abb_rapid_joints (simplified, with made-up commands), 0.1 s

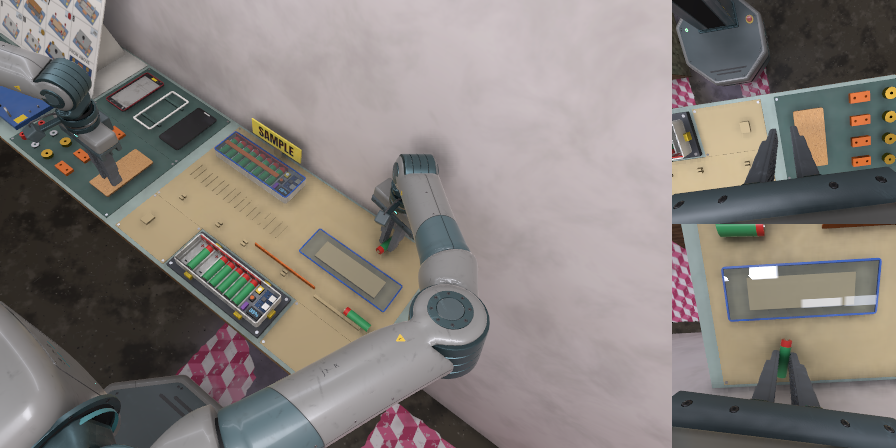R joints 93 30 -106 72 -83 76 -127, 732 -231 27, 0 0 -100, 20 98 0, 17. L joints 111 67 -116 134 -89 80 -115, 432 337 90, 0 0 -100, 1 100 0, 22. Torso joints 682. Base. Camera 174 -385 949, 47 25 -84, 60 -80 9
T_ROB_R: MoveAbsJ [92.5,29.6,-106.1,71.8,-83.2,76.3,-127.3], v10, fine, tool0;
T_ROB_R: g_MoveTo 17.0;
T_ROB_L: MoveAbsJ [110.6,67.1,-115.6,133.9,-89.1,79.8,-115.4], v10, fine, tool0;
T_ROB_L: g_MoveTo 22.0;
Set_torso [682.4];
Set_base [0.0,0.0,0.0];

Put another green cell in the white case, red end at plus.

T_ROB_R: MoveAbsJ [96.6,30.2,-107.5,79.1,-81.6,77.0,-107.8], v300, fine, tool0;
T_ROB_R: g_MoveTo 9.9;
T_ROB_L: MoveAbsJ [110.5,67.1,-115.7,133.9,-89.2,79.7,-115.3], v10, fine, tool0;
Set_base [0.0,-0.1,0.0];
